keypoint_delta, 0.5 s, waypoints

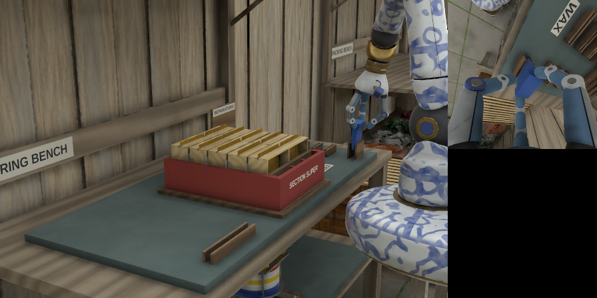R 379 392 1642, -16 98 11, -83 -20 52, 42, tips 0 -21 144, 31 12 146, -30 12 146. Base. Camera 1373, 0 27 96, 100 1 0

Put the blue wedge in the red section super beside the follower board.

R450458415485497508510502492t500500500i487498496m514497496 B500500500
